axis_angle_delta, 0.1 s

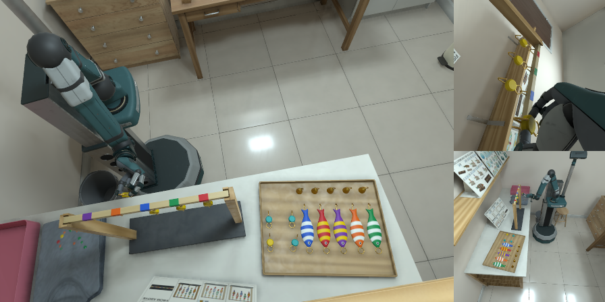R 149 -511 1192, -38 -91 18, 84 -27 46, 13, tips 17 27 107, 18 65 108, 6 45 64. Base. Camera 471 -775 1908, 1 41 -91, 96 -25 -10

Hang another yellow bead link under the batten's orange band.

position: -0.1 -0.6 0.3; rotation: -0.19 0.03 -0.98 0.4; gripper: 1.0; thumb: -0.1 0.1 -0.1; index: 0.0 -0.2 -0.1; middle: 0.0 0.0 0.2
base: 0.0 0.0 0.0
